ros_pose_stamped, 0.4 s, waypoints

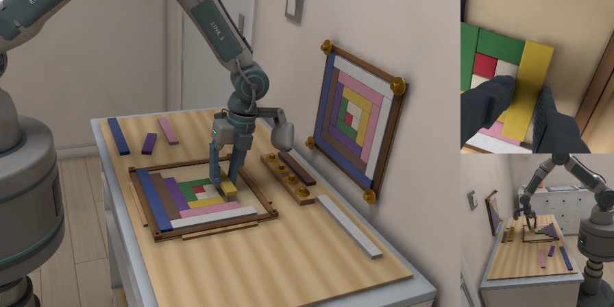R 553 -138 855, -12 0 -99, 99 0 -12, 26. Base. Camera 172 -997 1446, 35 80 -49, 93 -37 6
pose: {position: {x: 0.5528, y: -0.1384, z: 0.8545}, orientation: {x: -0.707, y: -0.705, z: 0.043, w: 0.042}}
gripper: {position: 0.0260}
base: {forward: 0.0000, left: 0.0000, turn_left: 0.000}

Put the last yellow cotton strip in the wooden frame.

pose: {position: {x: 0.5516, y: -0.1401, z: 0.8425}, orientation: {x: -0.706, y: -0.705, z: 0.043, w: 0.042}}
gripper: {position: 0.0214}
base: {forward: 0.0001, left: -0.0001, turn_left: 0.000}
